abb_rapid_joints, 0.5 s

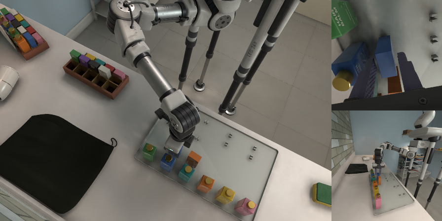R joints 29 104 -94 109 -78 82 -25, 669 201 82, 0 0 -100, -97 -22 0, 33. Torso joints 632. Base. Camera 940 339 901, -37 -28 -89, -67 74 5
MoveAbsJ [29.3,104.2,-93.8,108.8,-77.7,82.2,-24.8], vmax, fine, tool0;
g_MoveTo 33.2;
Set_torso [632.0];
Set_base [0.0,0.0,0.0];

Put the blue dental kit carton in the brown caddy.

MoveAbsJ [29.3,103.8,-94.4,108.9,-78.2,81.8,-24.7], vmax, fine, tool0;
g_MoveTo 0.2;
Set_base [0.0,-0.2,0.0];
